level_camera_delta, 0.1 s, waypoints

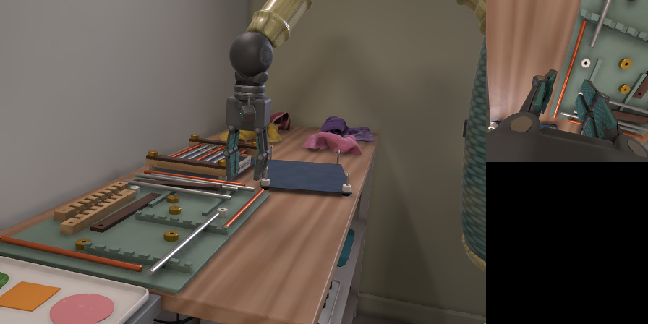R 19 261 988, 1 100 0, -95 0 31, 46. Base. Camera 366, 1 24 97, 100 -5 0

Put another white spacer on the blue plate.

R465512477500506501500 B500500500
